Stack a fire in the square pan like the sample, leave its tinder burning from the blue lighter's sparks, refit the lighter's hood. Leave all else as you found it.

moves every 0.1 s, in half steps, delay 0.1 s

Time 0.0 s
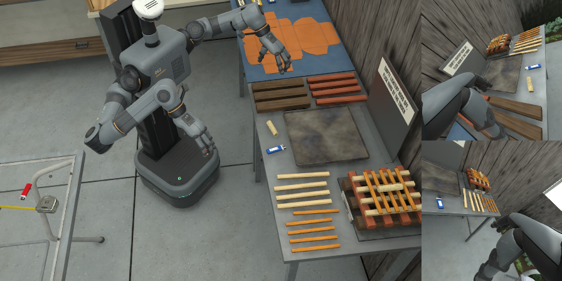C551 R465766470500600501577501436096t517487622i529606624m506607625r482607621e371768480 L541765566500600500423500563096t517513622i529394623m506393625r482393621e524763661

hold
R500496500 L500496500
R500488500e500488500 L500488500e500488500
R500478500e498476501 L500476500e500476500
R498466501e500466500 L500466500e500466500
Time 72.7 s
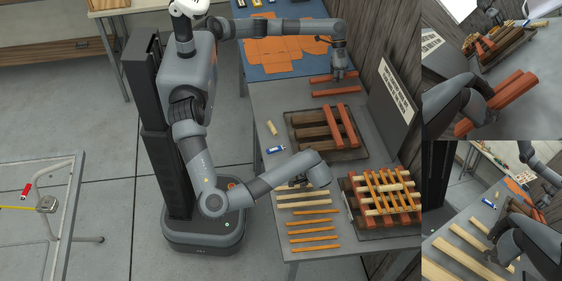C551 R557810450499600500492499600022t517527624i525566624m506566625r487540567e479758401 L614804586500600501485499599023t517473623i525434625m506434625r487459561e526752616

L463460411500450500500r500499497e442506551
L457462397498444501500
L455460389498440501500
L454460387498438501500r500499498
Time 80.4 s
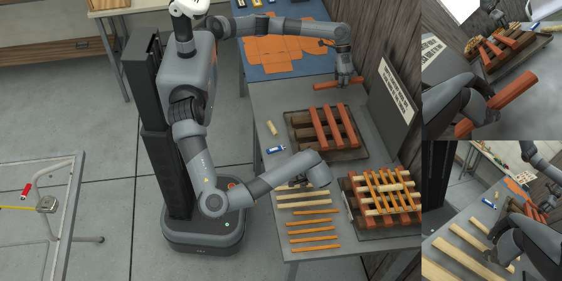C551 R557810450499600500492499600022t517527624i525566624m506566625r487540567e479758401 L616800572500600500487500599023t517473623i525433624m506433624r487460560e530747615

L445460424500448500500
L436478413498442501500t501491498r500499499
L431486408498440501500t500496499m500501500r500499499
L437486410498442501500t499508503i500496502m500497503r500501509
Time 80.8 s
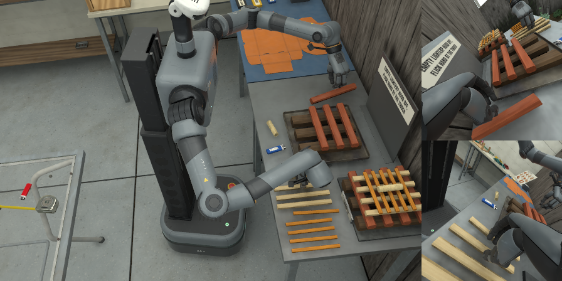C551 R557810450499600500492499600022t517527624i525566624m506566625r487540567e479758401 L603789555500600501449499586006t518461621i525439623m506439622r487459558e519745627

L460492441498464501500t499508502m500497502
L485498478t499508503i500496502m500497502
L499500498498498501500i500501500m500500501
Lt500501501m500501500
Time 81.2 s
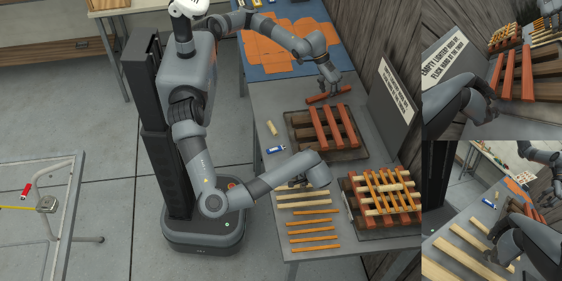C551 R557810450499600501492499600022t517527624i525566624m506566625r487540567e479758401 L596788545500600501431499573016t517468623i525435625m506436624r487460566e518747627

hold
Lt500501500m500499500
L505508511500506500500t500506500i501494500m500494500
L514520531500514500500t500510500i501490500m500490500
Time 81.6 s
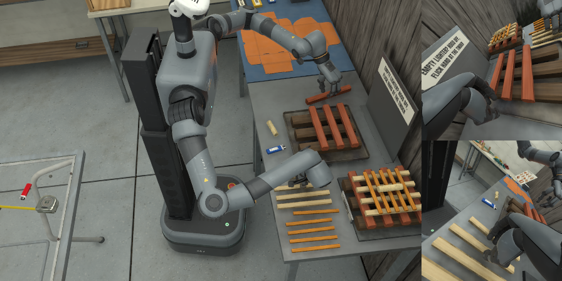C551 R557810450499600500492499600022t517527624i525566624m506566625r487540567e479758401 L596788545500600500432500573017t517470624i525436624m506436625r487460567e518747627

L525536554500524500500
L534550574499534498500m500495500
L539556584499540498500
L539556584500540500500
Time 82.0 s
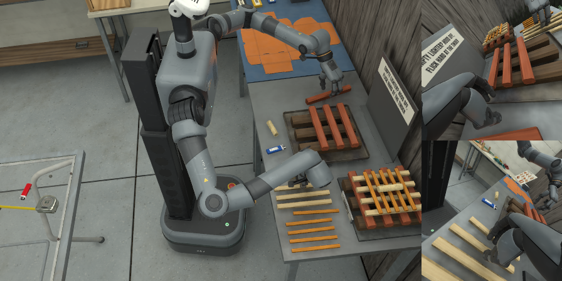C551 R557810450499600500492500600022t517527624i525566624m506566625r487540567e479758401 L602797558500600500448500585036t517479624i526427624m506427625r487460567e517746628

L529550564502532499500t500501500
L517544536501520497500
L507528515
hold
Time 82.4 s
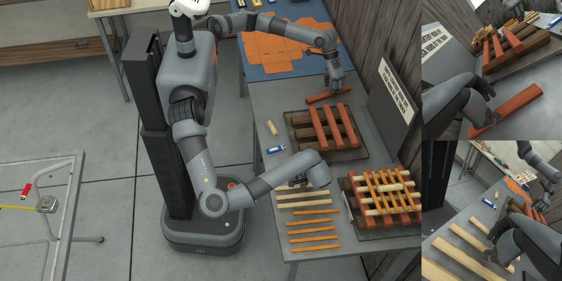C551 R558810450499600500492500600022t517527624i525566624m506566625r487540567e479758401 L607806569500600500465500594037t516480624i526427624m506427625r487460567e519749625

hold
hold
L503514501499502503500
L503528501
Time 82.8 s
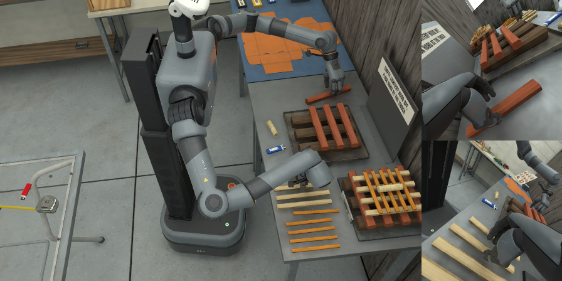C551 R557810450499600500492500600022t517527624i525566624m506566625r487540567e479758401 L607808570501600500466500594037t516480624i526426624m506426625r487460567e520750624

L502534499
L500532500
L498524501
L498516501t500496500i500502500m500503500
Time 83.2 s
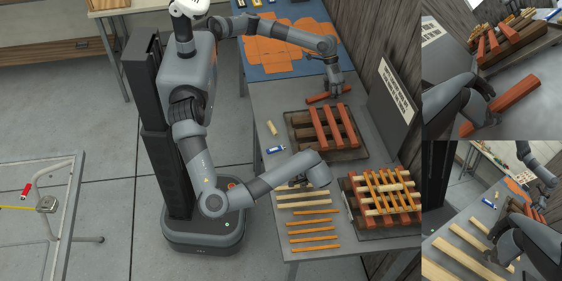C551 R557810450499600500492500600022t517527624i525566624m506566625r487540567e479758401 L608815569499600500467500594037t516480624i526426624m506426625r487460567e520753622

L500508500t500494500i499507500m500508500
L500504500t500494500i499510500m500507500
Lt500495500i500504500m500505500
Lt500495500i500504500m500504500
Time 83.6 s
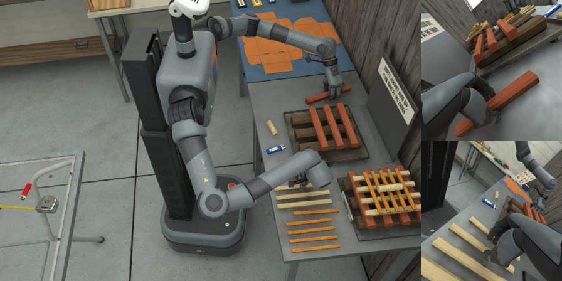C551 R557810450499600500492500600022t517527624i525566624m506566625r487540567e479758401 L608817570500600500467500594024t517475624i525434625m506433625r487460567e520753622

Lt501497499i500501500m500501500
Lt501493498i500504499m500503498r500499498
L500494500501500502500t501488496i500506498m500505497r500500497
L500484500t501487496r500500497
